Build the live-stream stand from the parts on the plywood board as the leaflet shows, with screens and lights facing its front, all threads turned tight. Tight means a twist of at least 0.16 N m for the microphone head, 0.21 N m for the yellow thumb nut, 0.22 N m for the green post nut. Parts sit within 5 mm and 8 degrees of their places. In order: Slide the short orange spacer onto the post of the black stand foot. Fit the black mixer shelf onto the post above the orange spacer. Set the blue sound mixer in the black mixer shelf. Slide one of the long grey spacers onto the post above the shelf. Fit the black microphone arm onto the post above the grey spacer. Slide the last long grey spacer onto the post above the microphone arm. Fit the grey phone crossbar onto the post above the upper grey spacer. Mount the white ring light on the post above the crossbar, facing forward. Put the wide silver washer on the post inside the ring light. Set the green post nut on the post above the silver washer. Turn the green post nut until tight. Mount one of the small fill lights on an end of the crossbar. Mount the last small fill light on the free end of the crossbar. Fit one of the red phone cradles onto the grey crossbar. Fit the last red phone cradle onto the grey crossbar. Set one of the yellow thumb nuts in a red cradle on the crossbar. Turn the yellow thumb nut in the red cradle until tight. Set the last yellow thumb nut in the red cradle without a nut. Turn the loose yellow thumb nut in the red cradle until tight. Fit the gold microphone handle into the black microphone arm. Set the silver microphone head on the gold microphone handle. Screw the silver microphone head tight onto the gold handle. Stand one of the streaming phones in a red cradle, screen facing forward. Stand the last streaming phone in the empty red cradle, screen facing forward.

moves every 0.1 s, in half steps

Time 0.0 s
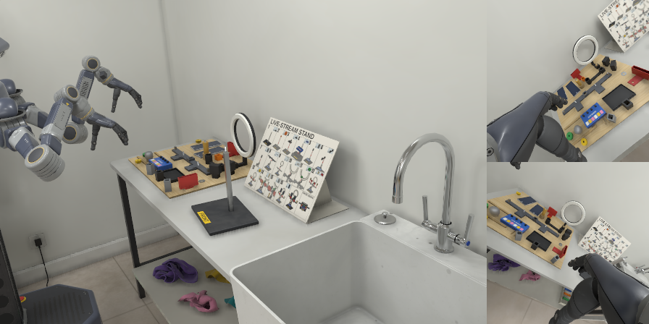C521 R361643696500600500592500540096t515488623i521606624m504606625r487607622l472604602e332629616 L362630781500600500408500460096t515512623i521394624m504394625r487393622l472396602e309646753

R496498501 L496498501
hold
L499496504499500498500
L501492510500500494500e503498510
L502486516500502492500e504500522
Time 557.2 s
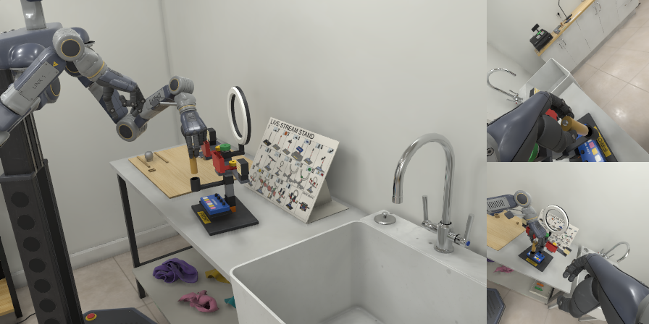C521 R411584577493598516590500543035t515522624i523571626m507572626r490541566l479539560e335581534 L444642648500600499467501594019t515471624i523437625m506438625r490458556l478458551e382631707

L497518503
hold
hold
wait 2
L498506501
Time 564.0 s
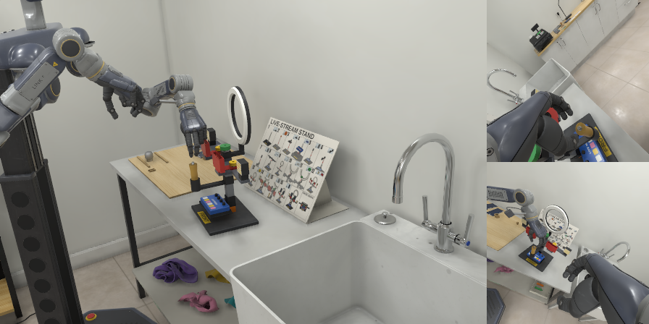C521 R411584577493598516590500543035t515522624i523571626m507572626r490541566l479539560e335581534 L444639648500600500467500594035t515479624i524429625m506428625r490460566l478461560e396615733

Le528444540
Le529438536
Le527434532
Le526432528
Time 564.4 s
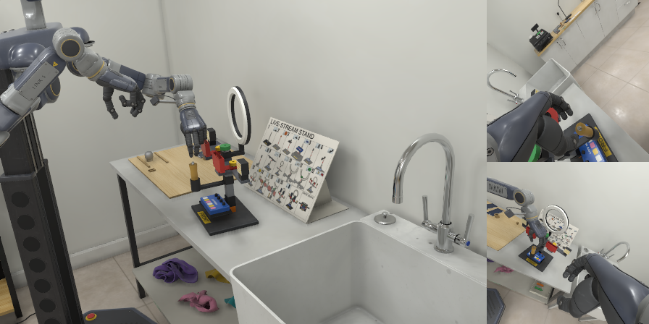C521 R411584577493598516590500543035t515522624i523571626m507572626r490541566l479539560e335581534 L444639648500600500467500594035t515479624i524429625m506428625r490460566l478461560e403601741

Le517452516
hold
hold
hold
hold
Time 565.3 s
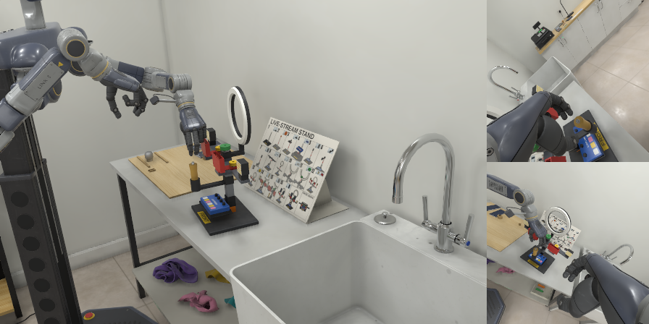C521 R412584583492598516589500546035t515522624i523571626m507572626r490541566l479539560e337581538 L442639654500600500463500593035t515479624i524429625m506428625r490460566l478461560e399595750

L491496513498500501500 B477531552
B473536562
B470539568
B468540571
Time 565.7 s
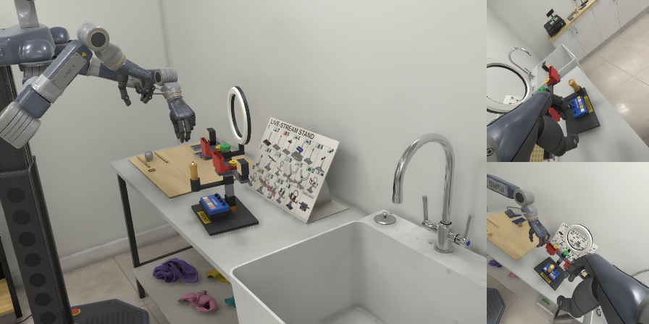C521 R411584617489599513579500562035t515522624i523571626m507572626r490541566l479539560e347581557 L428639693500600499447501585035t515479624i524429625m506428625r490460566l478461560e369596778

L498500494 B468540571
B470539568
B473535562
B477530553
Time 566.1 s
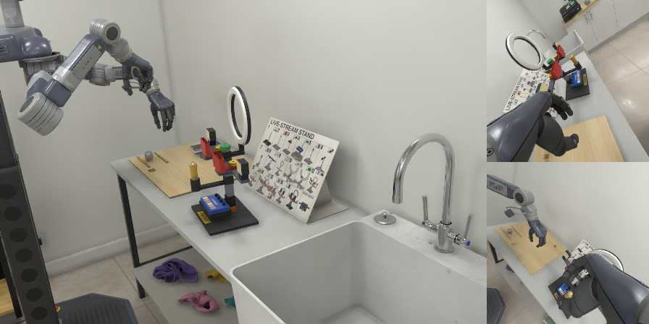C521 R404584652487598511564500577035t515522624i523571626m507572626r490541566l479539560e354581581 L405639730500600499430501572035t515479624i524429625m506428625r490460566l478461560e330596800

B482524542
B488517528
B494508513
hold
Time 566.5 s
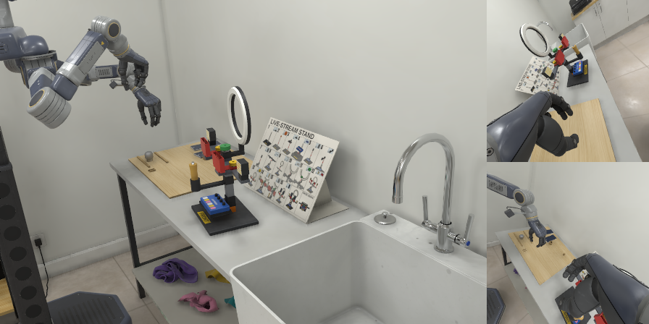C521 R398583668486599510557500582035t515522624i523571626m507572626r490541566l479539560e355581591 L391639745500600499424501565035t515479624i524429625m506428625r490460566l478461560e311596808

hold
hold
hold
hold
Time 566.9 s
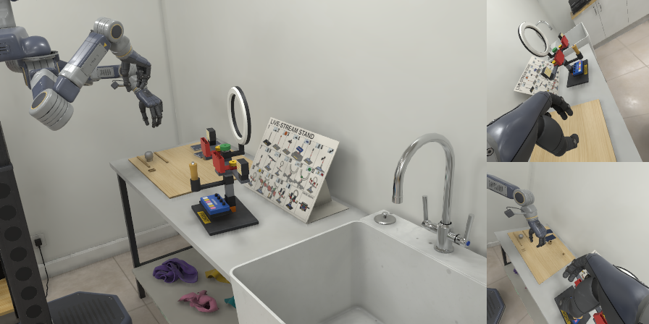C521 R400584666486598510557500582035t515522624i523571626m507572626r490541566l479539560e355581591 L393639744500600499424500565035t515479624i524429625m506428625r490460566l478461560e311596808

hold
hold
hold
L495508514500496500500t500502500i500497500m500497500
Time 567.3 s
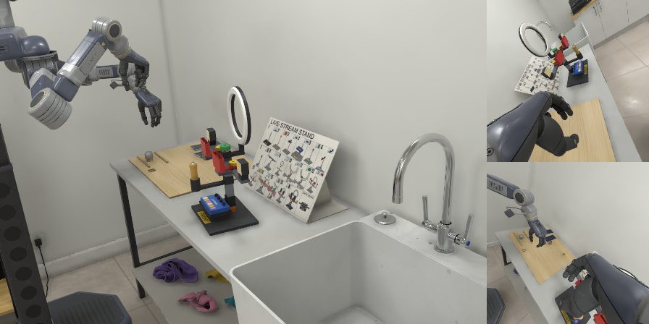C521 R399584667486598510557500582035t515522624i523571626m507572626r490541566l479539560e355581591 L392639744500600499424500565035t515479624i524429625m506428625r490460566l478461560e311596808

L488518532500492500500t500508500i500491500m500491500
L479530551500484500500m500492500
L472540566500476500500
L469548575500470500500e436526516
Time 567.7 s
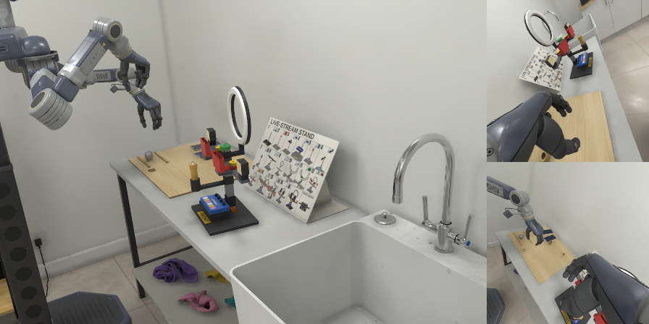C521 R399584667486598510557500582035t515522624i523571626m507572626r490541566l479539560e355581591 L389646755500600499417500556050t514486624i524420625m506420625r490460566l478461560e302600811

L471550576500466500500e433526512
L473550574500462500500e437528503
L475546569502462499500
L474544565502464499500
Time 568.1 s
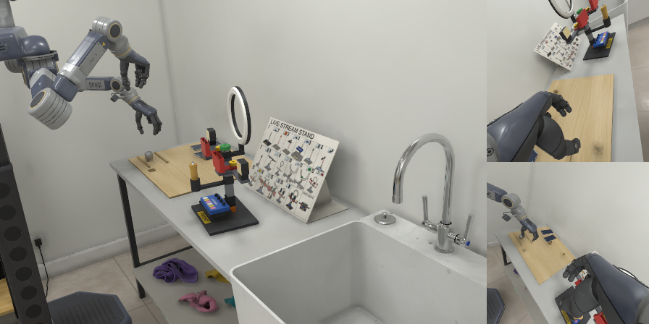C521 R399584667486598510557500582035t515522624i523571626m507572626r490541566l478539560e355581591 L383657771500600499405500530052t515486624i524420625m506420625r490460566l478461560e287606812

L474542565500464500500
R496498501 L476542565500462500500
L476544565502462499500
L475544567502464501500e464526483
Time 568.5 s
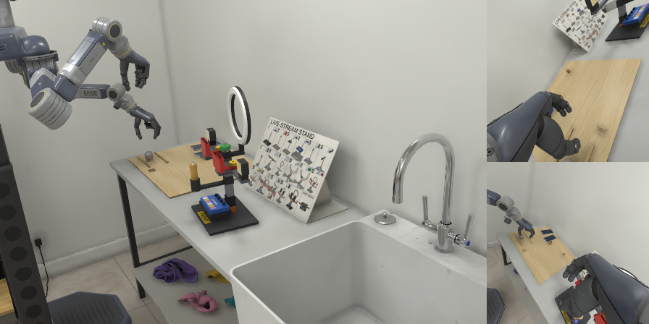C521 R399584667486598510557500582035t515522624i523571626m507572626r490541566l479539560e355581591 L379667785501600500400501502052t515486624i524420625m506420625r490460566l478461560e276614808

L475544569501464502500e469522484
L475548573500462500500e471526477
L473550576500464500500e472526474
L473550574502468499500e480520479
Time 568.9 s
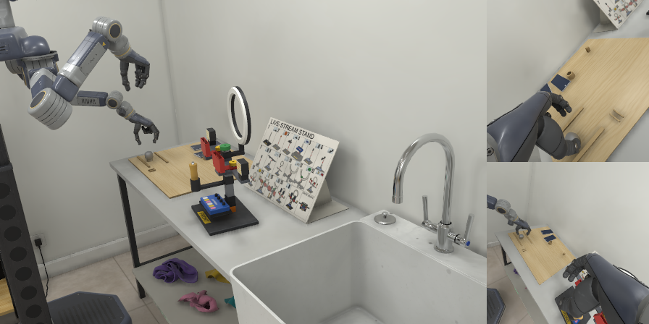C521 R399584667486598510557500582035t515522624i523571626m507572626r490541566l479539560e355581591 L373677802500600499403500474052t515486624i524420625m506420625r490460566l478461560e270619803

L475546569502474499500
L479534553500482500500
L487522535500490500500
L492510517502494499500
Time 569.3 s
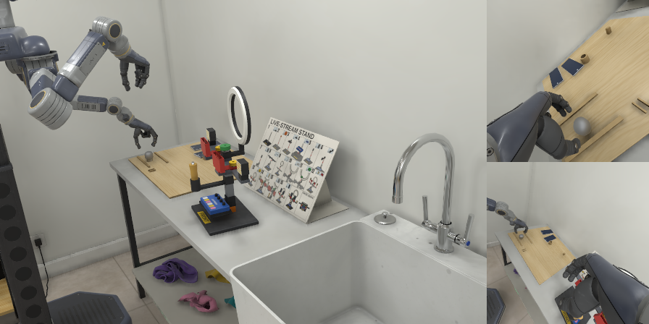C521 R399584667486598510557500582035t515522624i523571626m507572626r490541566l479539560e355581591 L369685814500600499408500461052t515486624i524420625m506420625r490460566l478461560e267621801

L495502505
hold
hold
L502506493
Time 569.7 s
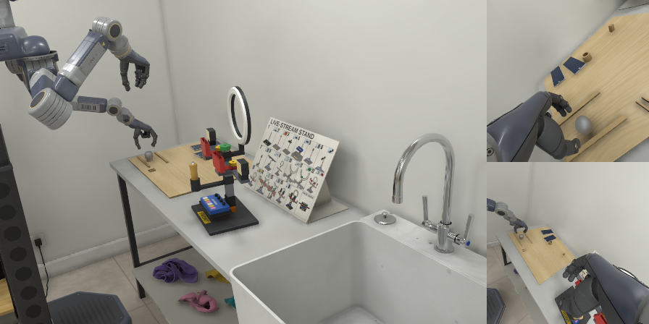C521 R399584667486598510557500582035t515522624i523571626m507572626r490541566l479539560e355581591 L369686814500600500409500459052t515486624i524420625m506420625r490460566l478461560e267622800

L508512490
L508516490500502500500
L506518490
L504520493
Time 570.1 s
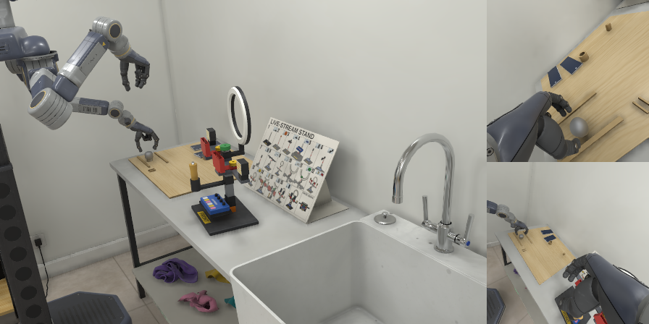C521 R399584667486598510557500582035t515522624i523571626m507572626r490541566l479539560e355581591 L371690812500600500408500460052t515486624i524420625m506420625r490460566l478461560e269623799

L501520496500500500500
L499520498
L498520499
L498518501
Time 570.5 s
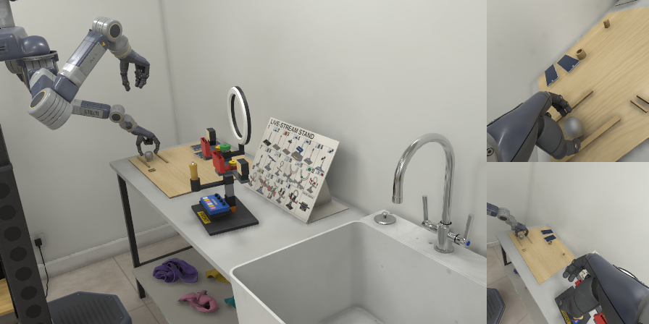C521 R399584667486598510557500582035t515522624i523571626m507572626r490541566l479539560e355581591 L371694812500600500408500460052t515486624i524420625m506420625r490460566l478461560e271624797

L498516501
L498508501
L498502499
hold
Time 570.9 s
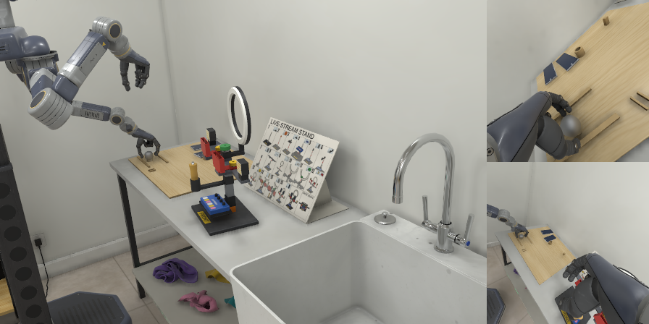C521 R399584667486598510557500582035t515522624i523571626m507572626r490541566l479539560e355581591 L371697812500600500408500460052t515486624i524420625m506420625r490460566l478461560e271625797

Lt500494500i500505500m500505500
hold
Lm500505500
Lt500496500i500504500m500505500
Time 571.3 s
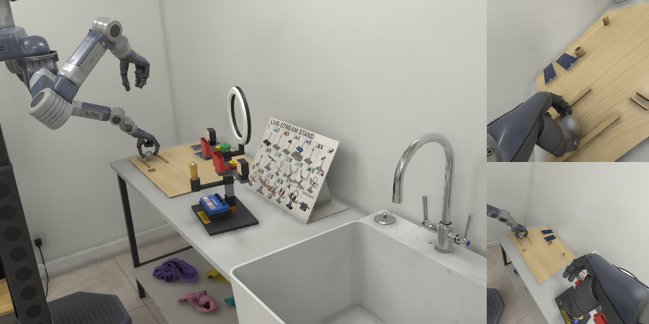C521 R399584667486598510557500582035t515522624i523571626m507572626r490541566l479539560e355581591 L371697812500600500408500460041t515481624i524425625m506425625r490460566l478461560e271625797

Lt500497500i500504500m500505500
Lt500497500m500505500
Lt500501500i500504500m500500501
Lm500499500
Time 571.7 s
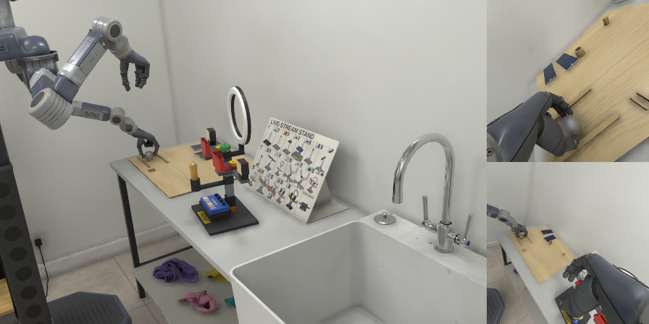C521 R399584667486598510557500582035t515522624i523571626m507572626r490541566l479539560e355581591 L371697812500600500408500460037t515480624i524429625m506428626r490460566l478461560e271625797

Li500504500
Lt501497500i499500500m500503499
Lt501491499i499501500m500505499r500499498l501499498
Lt501492499r500500497
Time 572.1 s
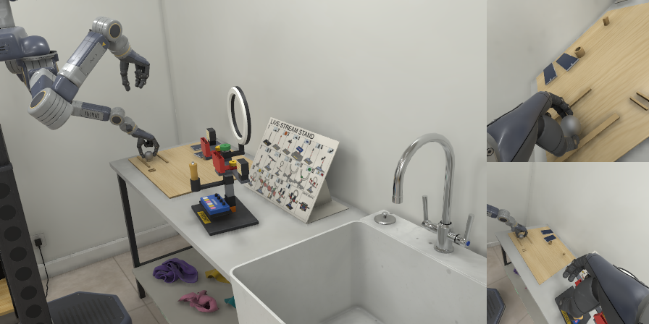C521 R399584667486598510557500582035t515522624i523571626m507572626r490541566l479539560e355581591 L371697812500600500408500460035t515479624i523429625m506429625r490460565l479461559e271625797

Li500502499l501500497
Lt500493499i500504499m500504499r500500497l501500497
Lt500491498m500505498r500500497
Lr500500497l500500498
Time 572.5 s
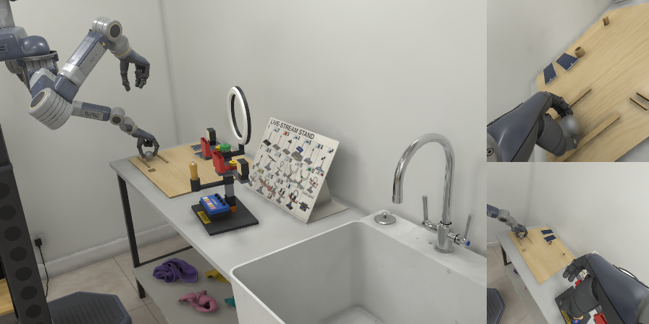C521 R399584667486598510557500582035t515522624i523571626m507572626r490541566l479539560e355581591 L371697812500600500408500460034t515479624i524430625m506429625r490460562l479461555e271625797

Lt500490498i499505499m500506498r500500497l500500498
Ll500500498
Lt500489498r500499497l500499498
Ll500499498
Lm500507498r500499498
Lr500499498l500499499
Lt501488498l500499499
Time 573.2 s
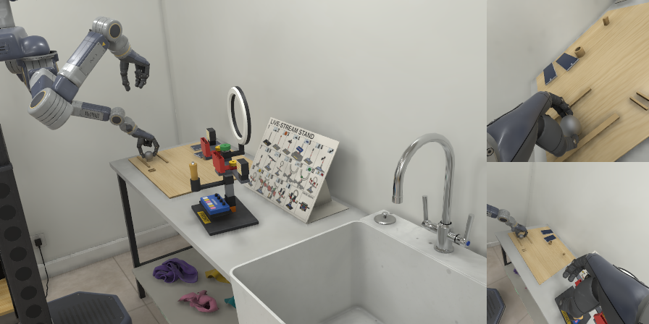C521 R399584667486598510557500582035t515522624i523571626m507572626r490541566l479539560e355581591 L371697812500600500408500460034t514479624i523430625m506429625r490459557l478459552e271625797

Li500506499r500499499
Lr500499499l500499499
hold
Rt500499500i500502500 Lt501487497r499499499
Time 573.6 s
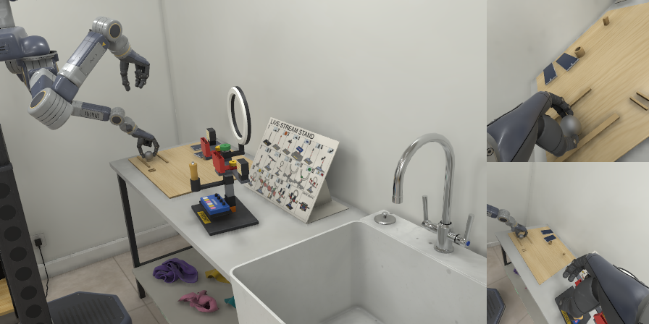C521 R399584667486598510557500582035t515522624i523571626m507572626r490541566l479539560e355581591 L371697812500600500408500460034t514479624i524431625m507430625r490458556l478458551e271625797

Rt500492502i500510502m500505501r500500503l501500501
Rt500480502i499520502m499517502r499501525l501498514
Rt500474500i498529499m498525501r496527551l499510538 Lt501487498
Rt500474497m498527499r496552552l494540547
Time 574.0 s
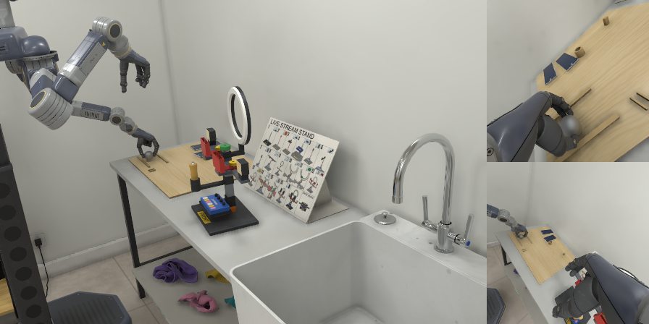C521 R399584667486598510557500582078t515501626i522597627m505591628r488550606l479540586e355581591 L371697812500600500408500460034t515479624i524430625m507429625r489457556l478458551e271625797

Ri498514497m498520498r498564529l490562530
Rm499511498l492554506
Rl498530493
Ri500502499r501507499l501511495
